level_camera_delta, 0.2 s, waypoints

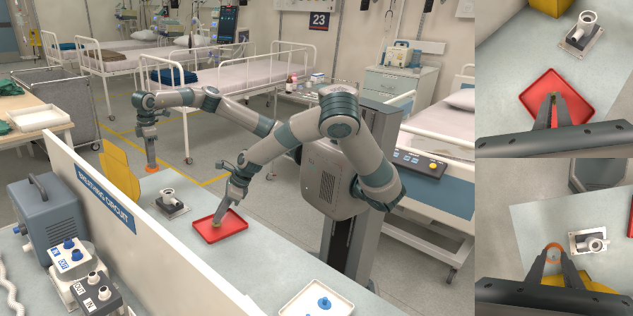R -348 608 1193, 0 100 1, 44 1 -90, 35. L -70 714 960, -45 89 1, 2 -1 100, 11. Base. Camera 755, 0 44 90, 100 -1 0

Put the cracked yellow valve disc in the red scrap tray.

R500500500500500500495 L500510500500500500497 B500500500
